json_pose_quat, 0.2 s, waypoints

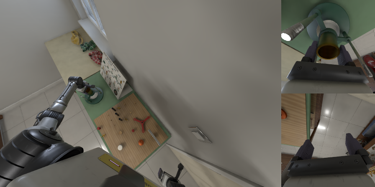R 50 -250 203, 0 0 -100, 0 -100 0, 94. L 302 642 146, -1 0 -100, -97 -22 0, 59. Base. Head 27 68. Camera 211 26 961, 33 17 -93, 46 -89 0
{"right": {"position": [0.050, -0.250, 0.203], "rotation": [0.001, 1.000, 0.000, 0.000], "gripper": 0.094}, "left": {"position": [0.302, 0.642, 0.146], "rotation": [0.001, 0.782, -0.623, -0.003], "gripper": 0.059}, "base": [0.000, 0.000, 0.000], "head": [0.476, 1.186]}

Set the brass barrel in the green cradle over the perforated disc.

{"left": {"position": [0.301, 0.643, 0.145], "rotation": [0.000, 0.608, -0.794, -0.003], "gripper": 0.047}}
